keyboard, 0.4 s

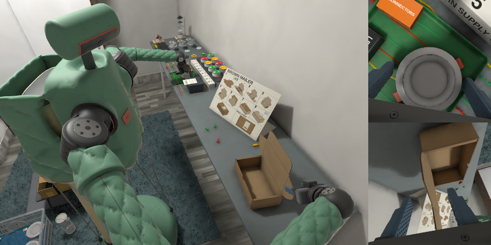R 385 781 499, -10 70 71, -99 0 -14, 56. L -27 961 1722, 24 94 24, 70 0 -71, 110. Base. Camera 989, -4 65 76, 100 5 0

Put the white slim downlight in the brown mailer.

L> x19
